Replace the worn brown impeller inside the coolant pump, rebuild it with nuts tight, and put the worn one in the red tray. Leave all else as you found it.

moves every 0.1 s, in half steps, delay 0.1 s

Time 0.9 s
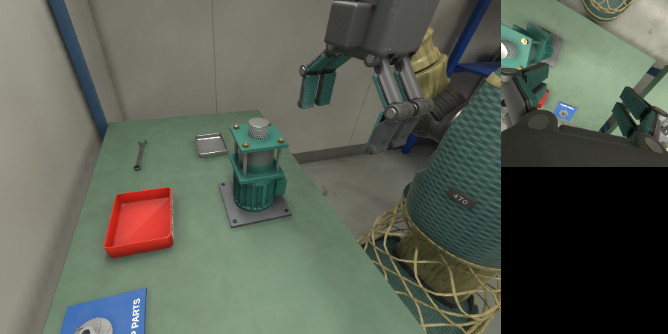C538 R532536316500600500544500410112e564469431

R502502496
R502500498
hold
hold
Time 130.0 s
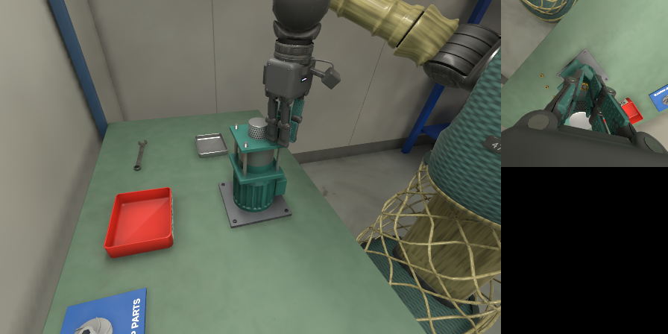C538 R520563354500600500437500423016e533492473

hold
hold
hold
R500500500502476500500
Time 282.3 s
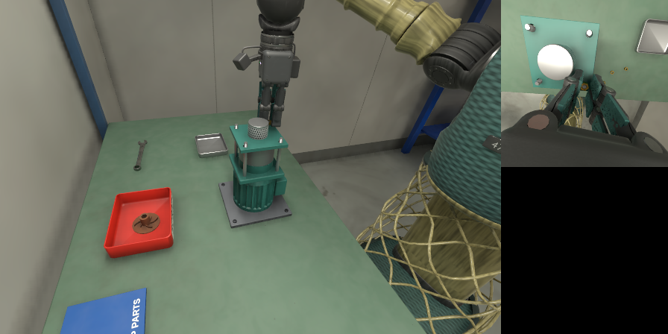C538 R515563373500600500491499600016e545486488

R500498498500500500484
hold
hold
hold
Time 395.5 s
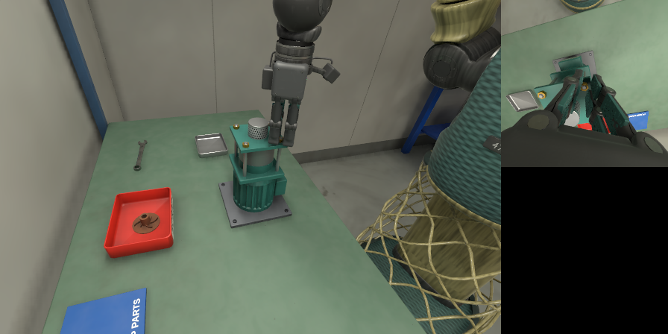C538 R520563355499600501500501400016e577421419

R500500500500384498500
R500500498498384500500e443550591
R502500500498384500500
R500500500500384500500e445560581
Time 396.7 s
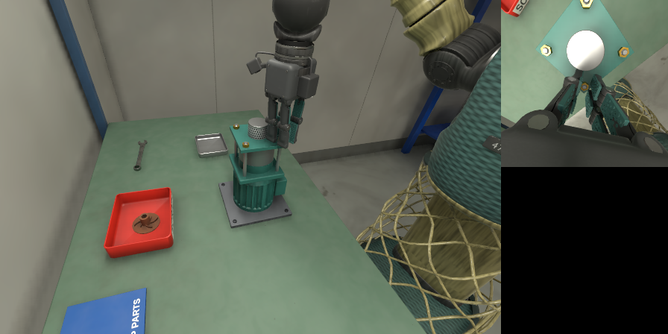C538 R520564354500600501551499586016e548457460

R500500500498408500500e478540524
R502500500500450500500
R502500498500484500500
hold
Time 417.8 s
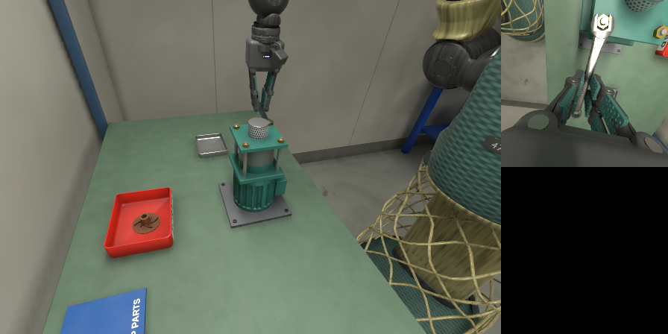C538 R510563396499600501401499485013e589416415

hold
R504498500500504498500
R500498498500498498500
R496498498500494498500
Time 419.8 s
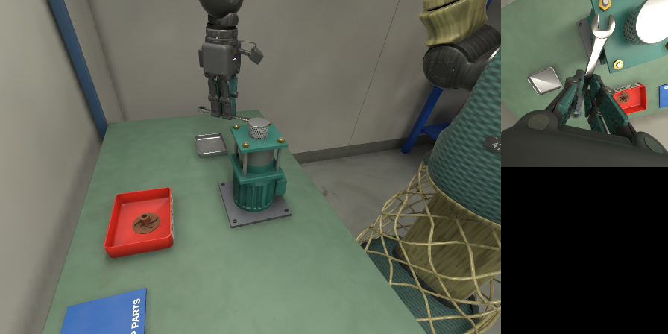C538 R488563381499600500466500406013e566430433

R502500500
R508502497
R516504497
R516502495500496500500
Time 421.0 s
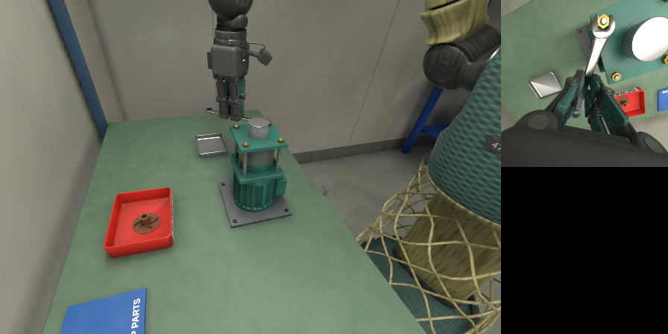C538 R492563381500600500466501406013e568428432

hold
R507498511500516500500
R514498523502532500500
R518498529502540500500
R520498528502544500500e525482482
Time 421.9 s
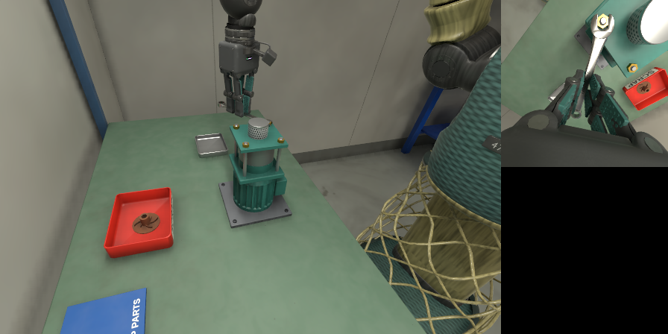C538 R497563389499600500430499429013e577422428

R532498521502546498500
R534498521504546498500
R536498517504546496500
R537498515502546496500e527484468
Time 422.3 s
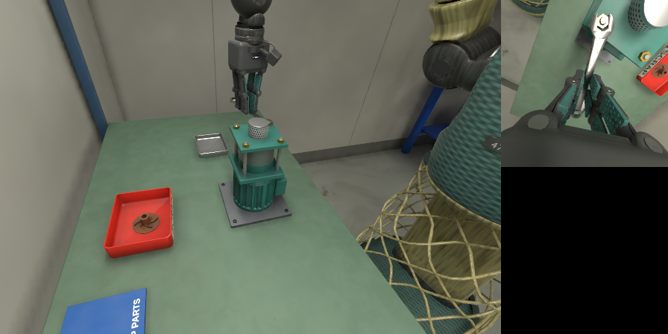C538 R502563393499600500413499451013e583419422

R539498513502548498500e529484467
R541498511502548498500
R541498509502548496500
R541498505502548496500
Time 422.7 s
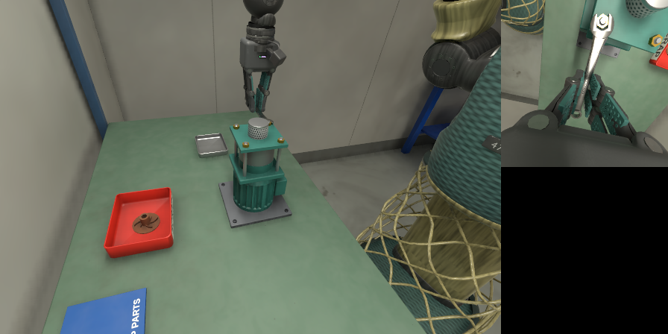C538 R509563396498600500402498479013e588416416

R542498502502548496500
R544498500500548496500
R544498496500548496500
R544498492500548496500e528492455
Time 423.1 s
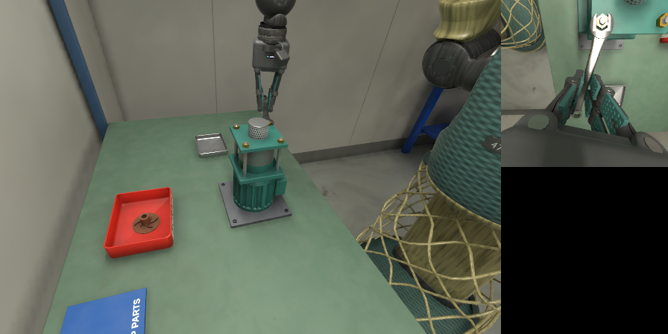C538 R515563397498600500400498508013e594414408

R543498490500550496500e528494453
R543498486500550496500e528496453
R541498485500548496500e528496451
R539498483500546496500e526498452
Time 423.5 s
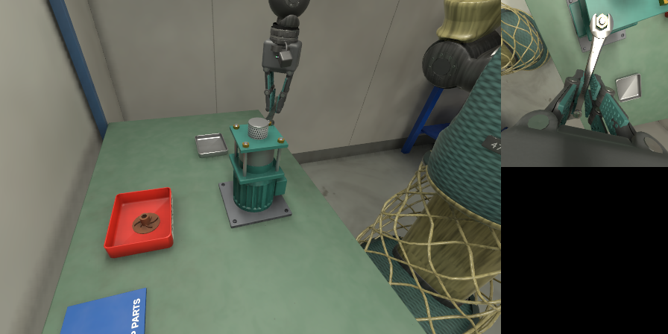C538 R522563395498600501407498536014e600412399

R529498486500534496500e515500467
hold
hold
R511498493
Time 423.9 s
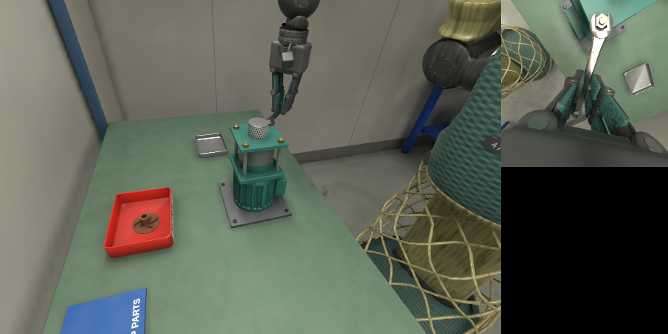C538 R525563394498600501412498548014e602412396

R513498491500512496500
R519498488500522496500
R525498484500528496500
R521498486500524496500
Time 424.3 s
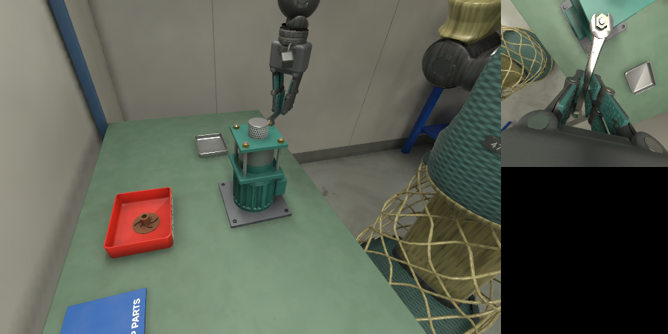C538 R526563394498600501415498553014e604412393

hold
R511498491498512496500
hold
hold
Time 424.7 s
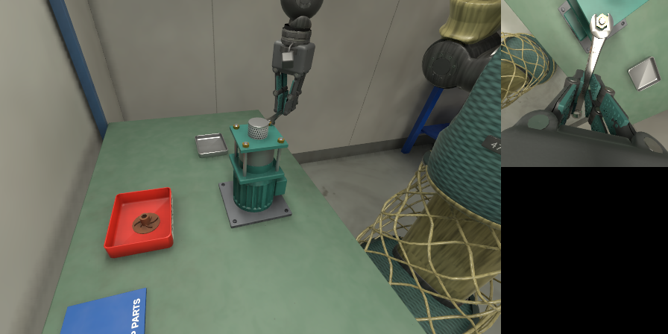C538 R527563393499600502417498556014e604412392

R519498486498522498500
R523498482498530498500
R521498484498524496500
R515498487498516496500
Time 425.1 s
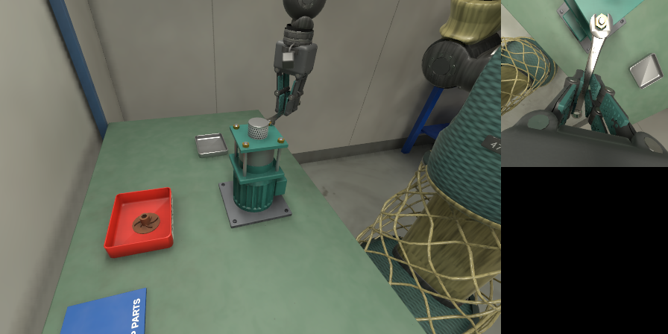C538 R528563392498600502422497563014e606412388

hold
hold
R517498485498520496500
R520498480498530496500
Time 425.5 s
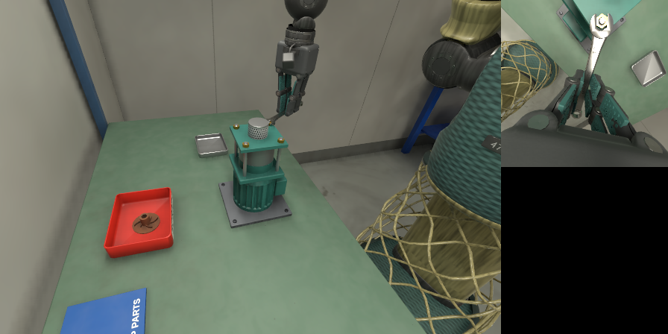C538 R528563392499600502423498564014e607412387

R519498482
hold
R511498489498512496500
hold
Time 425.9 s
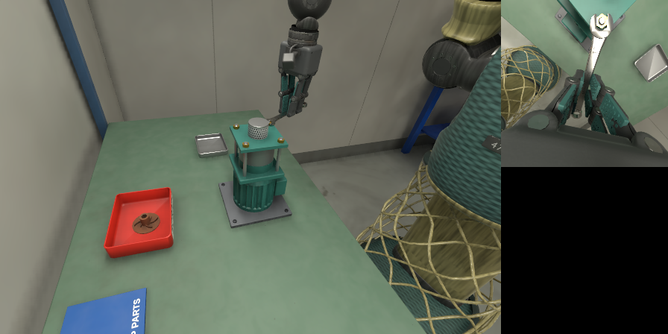C538 R530563391499600502428498570014e608413385

R511498487498514498500
R517498483498522498500
R520498478498528498500
R516498481498524496500
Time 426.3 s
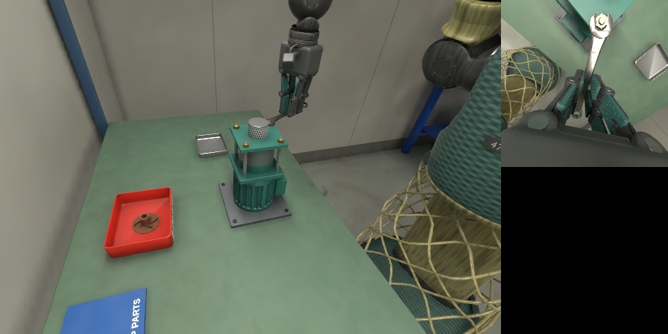C538 R531563390498600502432497573014e609413382

R513498485
R509498487496512496500
hold
R511498487498514498500
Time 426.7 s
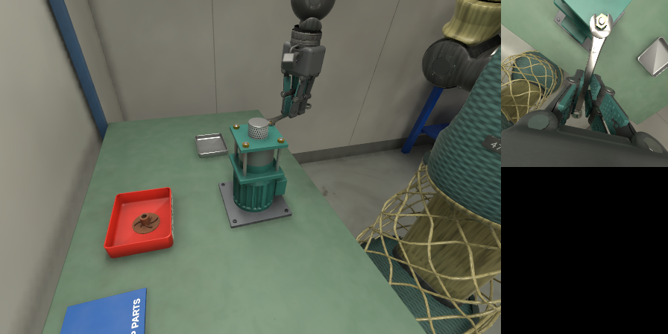C538 R531563389499600502435498576014e610413381

R514498481498522498500
R518498476496530498500e511502483
R516498479e507502489
R513498483496516496500e502500498
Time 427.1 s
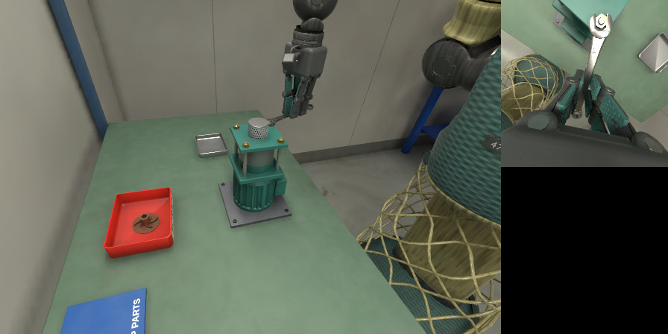C538 R532563388498600503441497581015e611414378

Re500500502
hold
hold
R509500487496506496500
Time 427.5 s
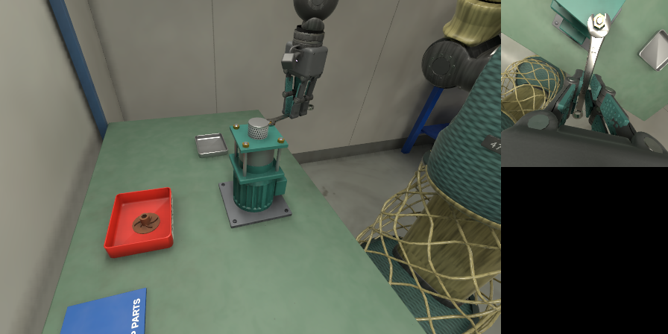C538 R532563388498600502442497581015e611414378

R505500492496498496500
R502500496496494496500
R498500500498492498500
R500500504
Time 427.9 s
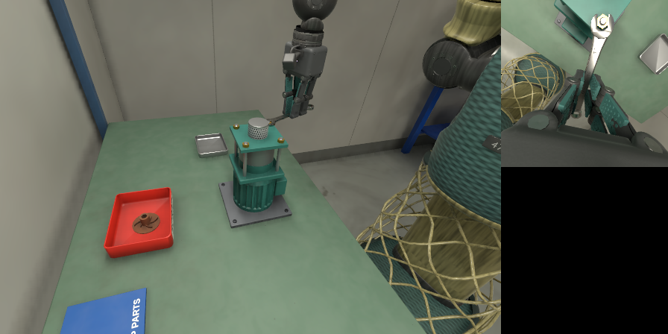C538 R532563388499600501437499577013e609413381

R507500509
R516498519
R516492523
R509468513
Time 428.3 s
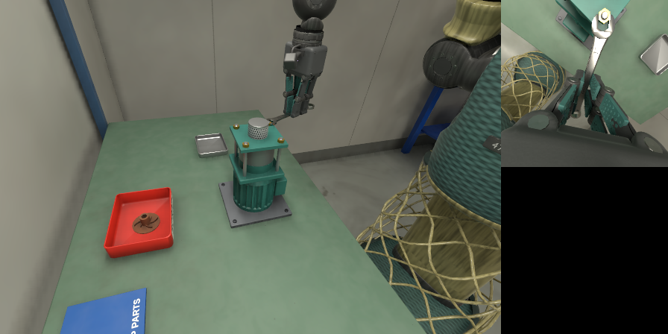C538 R534563391500600501436499577013e611412384

R504444504500494500500e549486512
R502442496500470500500e546486522
R499456494500442498500e534496495
R495474484500418498500e524504470
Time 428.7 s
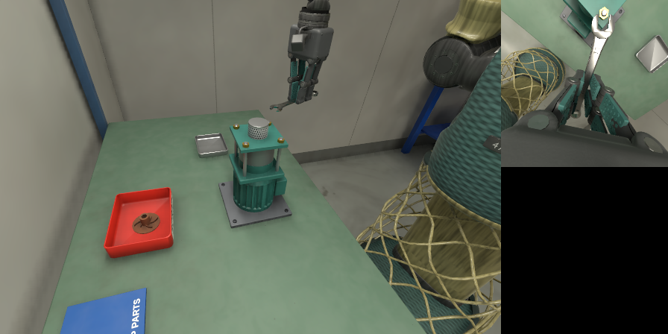C538 R535552392500600501425499566013e620410386

R493484470500402500500e515506469
R495490460500394500500e506504481
R494496454500390500500e498500500
R492500449498388500500e491498515
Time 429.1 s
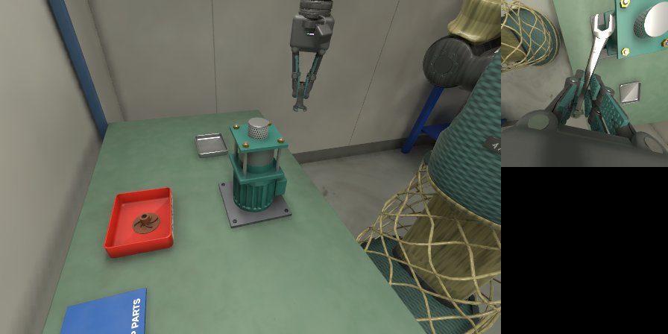C538 R534549386500600501400500499013e622411382

R491500443498390500500e483494532
R491498439498388500500e470492555
R491500439498390498500e460494572
R491500439498390498500e450498578
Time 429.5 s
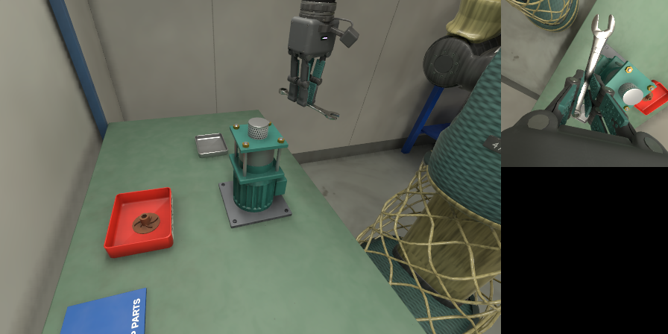C538 R532549373500600501434501425013e616409391

R491500439498388500500e444500577
R491498439498390500500e438506573
R493498438498390500500
R491500439498390500500
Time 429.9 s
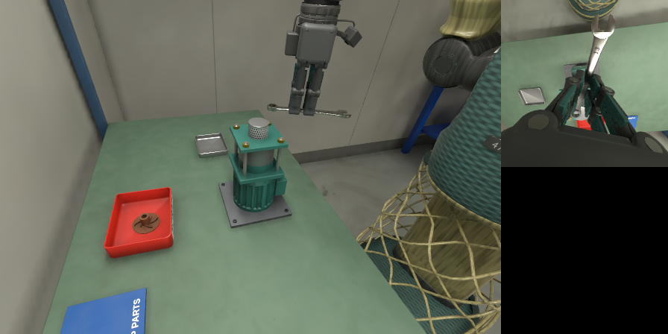C538 R530550360500600501511501401013e603411406

R491500441498390498500
R491500441498388498500
R491500443498388500500
R491500447498390500500
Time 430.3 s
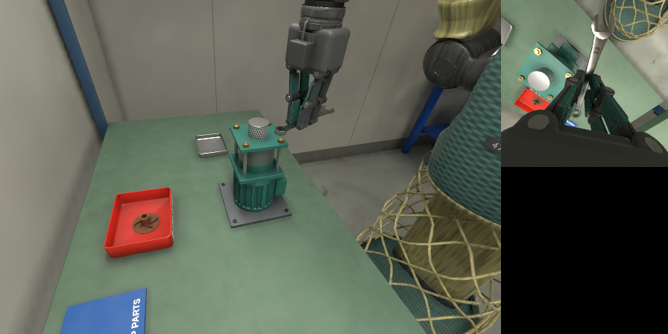C538 R527550347500600501581501442013e586417418

R494500450498390500500
R494502458498390498500
R497506464500390498500e416558545
R498512472498390500500e417560543
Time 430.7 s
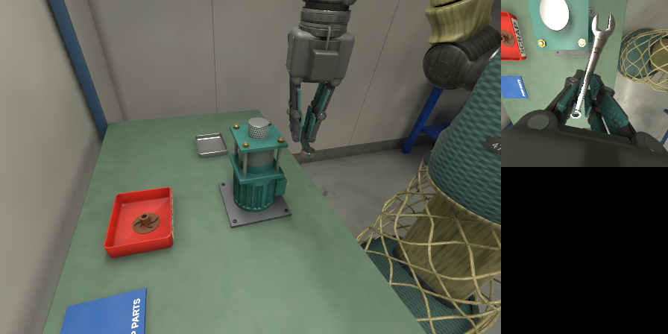C538 R526550337500600501598500521013e569428427

R498520480498394500500
R499534490498420498500
R500548496500456498500
R502548498500480500500
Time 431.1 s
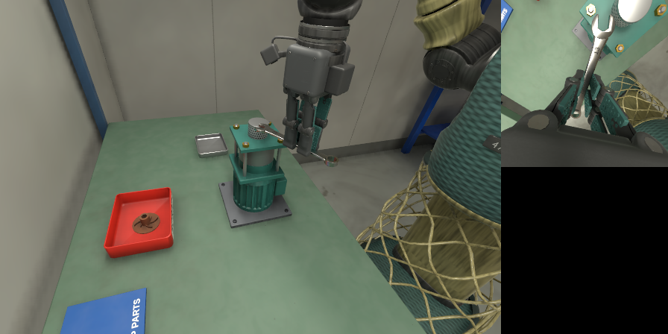C538 R525556333501600500564499577013e556438431

R502538500
R502520502
R502506500
hold
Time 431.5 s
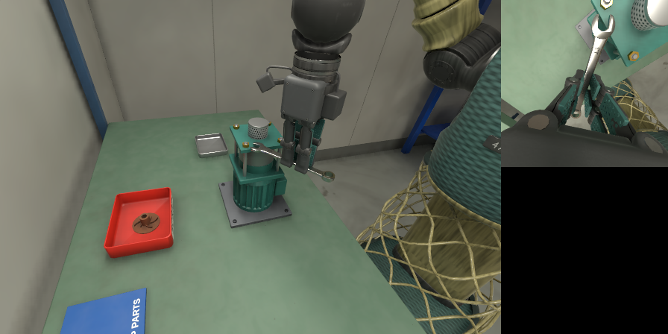C538 R526563333501600500559499580013e554439429

hold
R492500505
R483502511
R485502513500496500500
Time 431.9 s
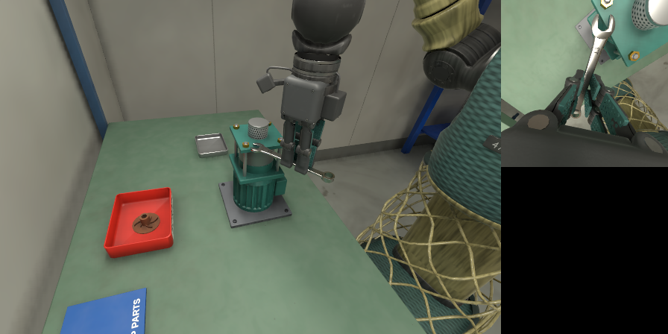C538 R524563334501600500560499580013e553440430

R491500511
R490500501500504500500
R488500495500512500500
R490500497
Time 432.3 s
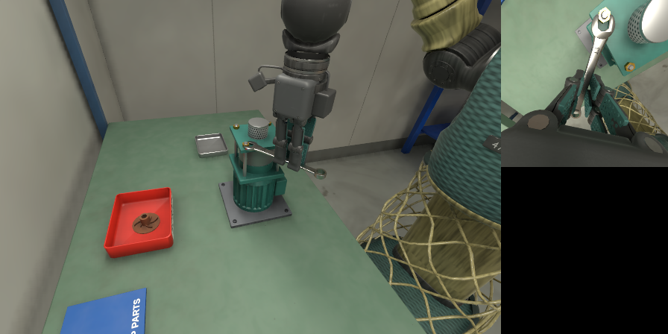C538 R522564335501600500560499580013e553440430

R496498504500498500500
hold
hold
R500500500
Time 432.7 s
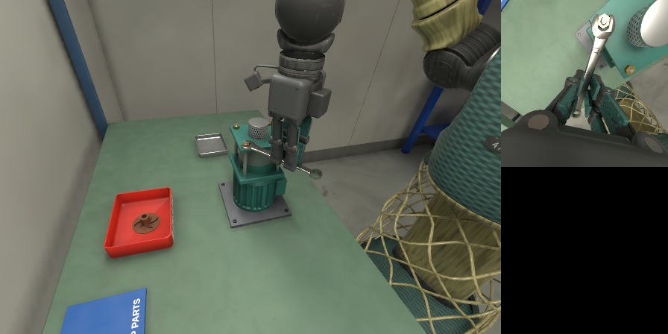C538 R521563335501600500560500580013e553441431

hold
R500500498500502500500
R491500491500516500500e501500488
R485500483500530500500e502494474
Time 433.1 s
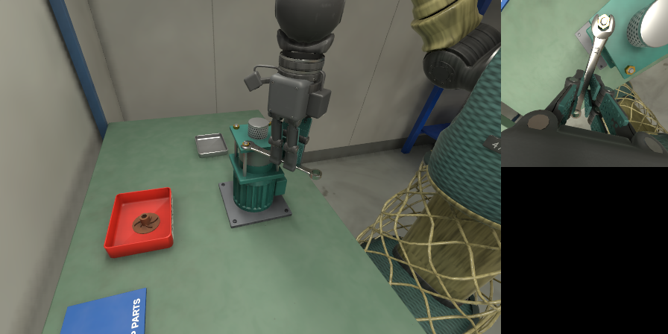C538 R520564335501600500561499579013e553441430

R480500480500536500500e505490465
R478498478500538502500e507490463
R476500480500540502500
R474498482500540502500
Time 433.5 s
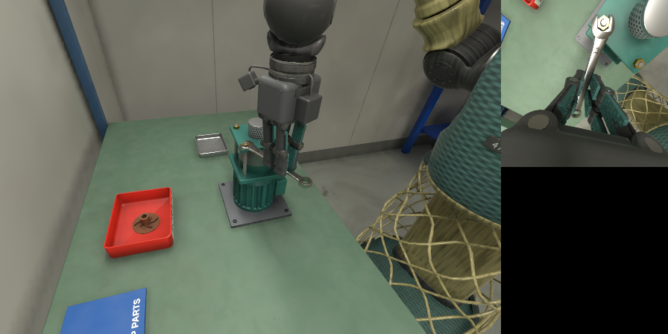C538 R516564331501600500580499560013e553439423

R475498484500540502500
R473498484500540502500
R471498486500540502500
R471498488500540504500
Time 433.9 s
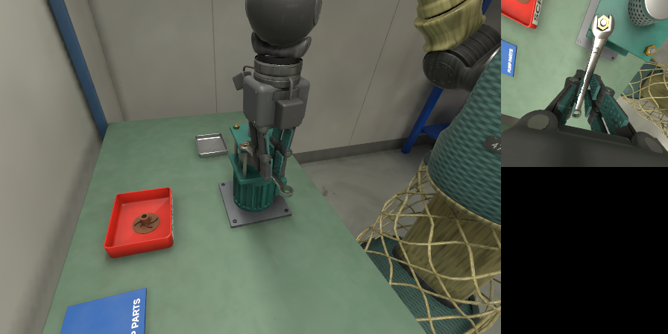C538 R511564328501600500593499536013e554438416

R469500491500542504500
R467500493500542504500
R467500495500540502500
R468498499500540502500
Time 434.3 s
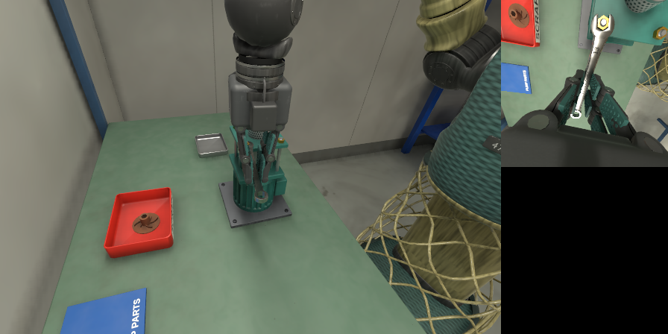C538 R504564326501600500600499509013e555437410

R466500501502542502500
R466500503502542504500
R466500505502542504500e508496475
R468500507502542504500e506496477
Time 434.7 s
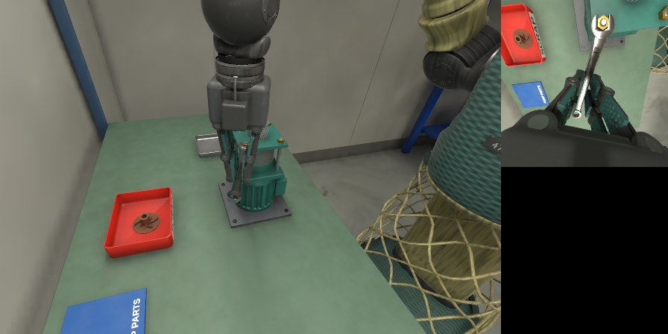C538 R498564326501600500598499481013e556437405

R467500509502542502500e508494475
R467500511502542502500
R469500515502542504500
R469500517502544504500
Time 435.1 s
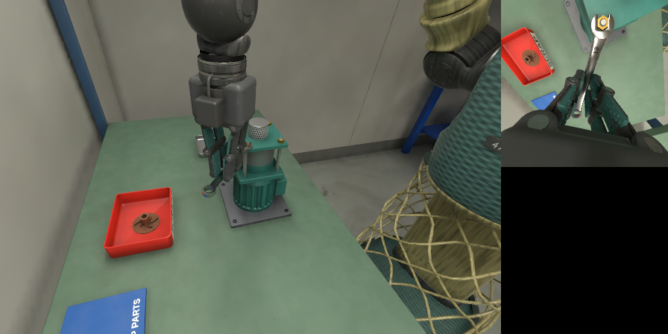C538 R492564328501600500589499455013e557437402

R469500519502544502500
R472500520502544502500
R472500524502544502500
R474500526502546502500
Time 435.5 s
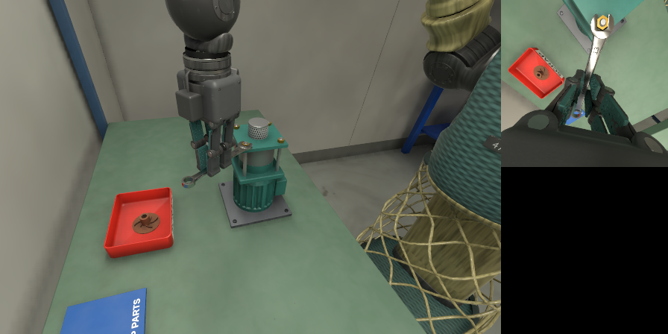C538 R487563331500600499574499432013e558436399

R474498528502546504500
R477498532502546502500
R479500532502546502500
R481500534504546502500
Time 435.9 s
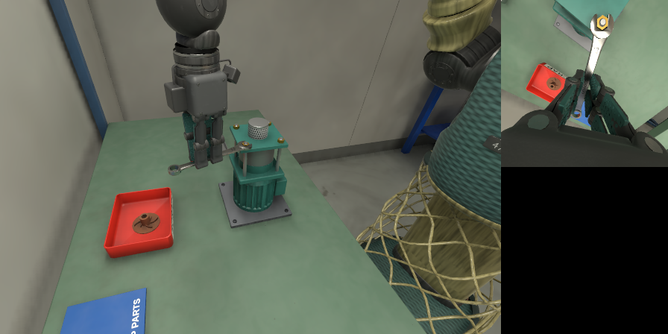C538 R483563336500600499552499415013e559435397

R483500536504546502500
R485498537504546502500
R487498539504548502500
R491498539504544502500
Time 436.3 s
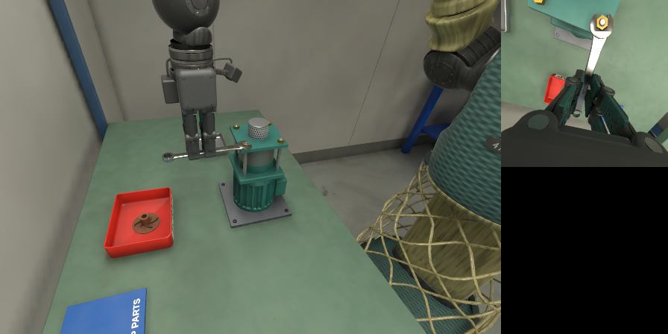C538 R480563342500600499527500404013e562434394

R494498529502532502500
hold
hold
hold
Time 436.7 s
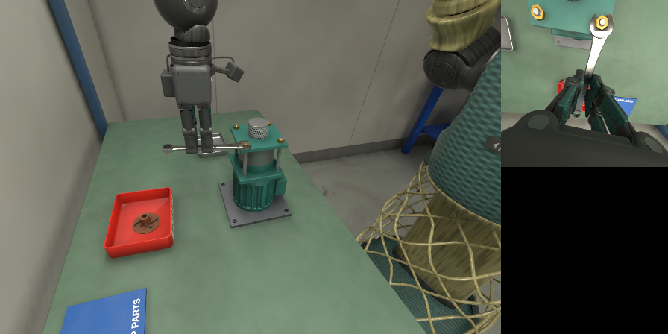C538 R479563345499600499514499401013e563433393

R498500520504520500500
R496500526504528500500
R498498524504524500500e507496493
R499500516e505498494
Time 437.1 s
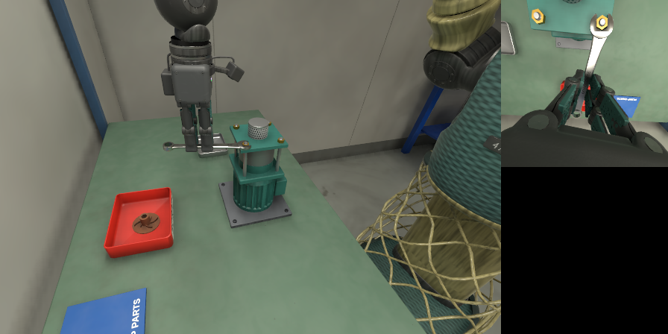C538 R479563346499600500506500400013e563433393

hold
hold
R500498520502520500500
R498498526502528500500
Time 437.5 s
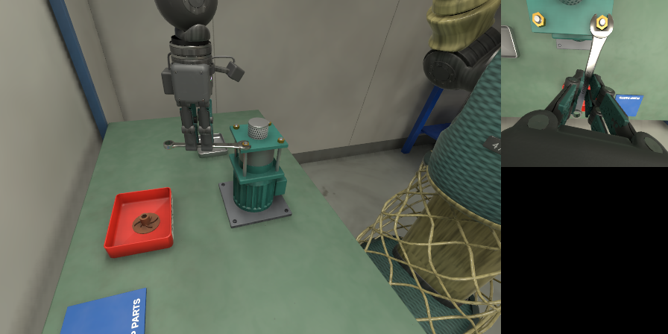C538 R479563347499600500504500400013e564433393

R500500524502526500500
hold
hold
hold
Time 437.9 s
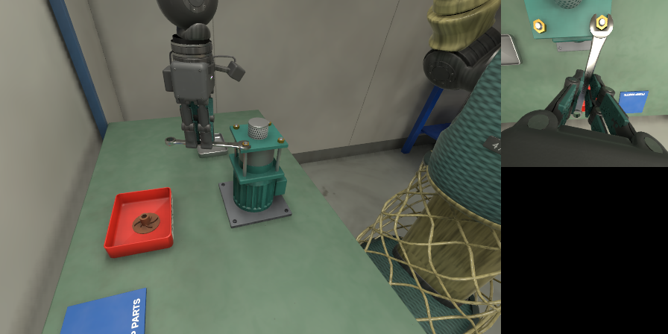C538 R479563349499600499496499400014e564432393

R500498520504520500500
R502498528504530500500
R502500524504526500500
R502500518
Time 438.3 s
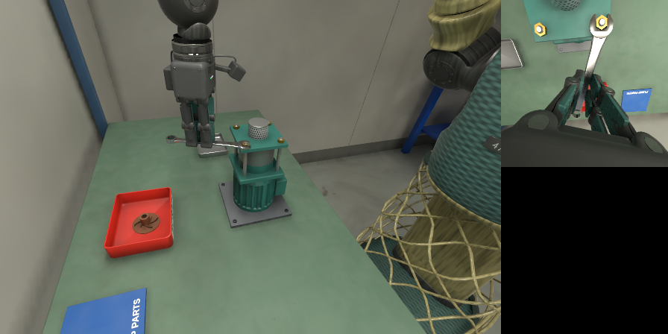C538 R479563350499600499488499401014e565432392

hold
hold
R502500522502522500500
R504500528502530500500
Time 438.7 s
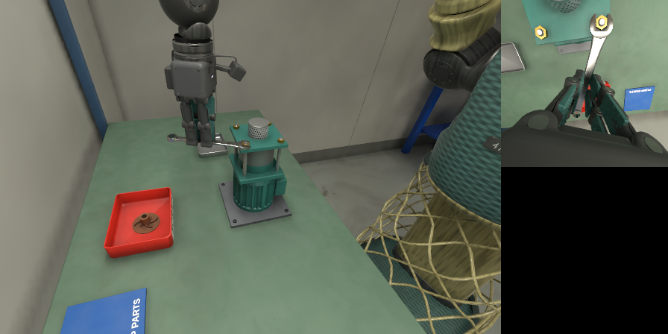C538 R479563351499600500487500401014e566431392

R504500526504526500500
hold
hold
R501500514504506500500
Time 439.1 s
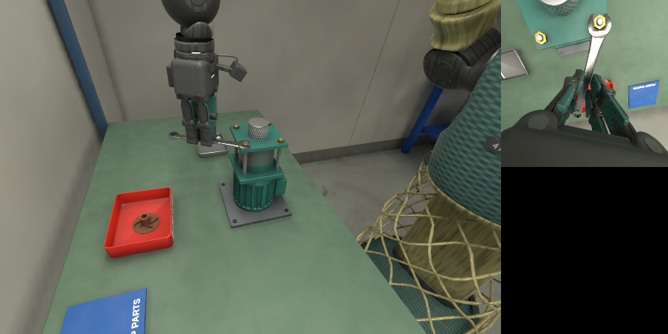C538 R479563352499600499479499402015e566431391

R501500510504498500500
R500500504504494500500
R498500500504494500500
R494500497502496500500
